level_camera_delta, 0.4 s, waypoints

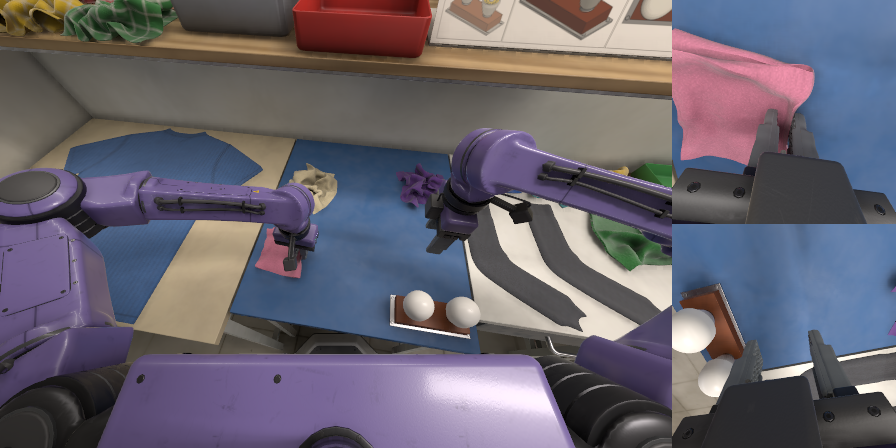R 210 417 236, 0 100 0, 19 0 98, 50. L -97 552 262, -4 100 1, 98 5 -19, 15. Base. Head 0 57. Camera 565, 0 84 54, 100 0 0

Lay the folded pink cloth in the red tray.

R500500500499501500500 L495502501500500500494 B500500500 E501500
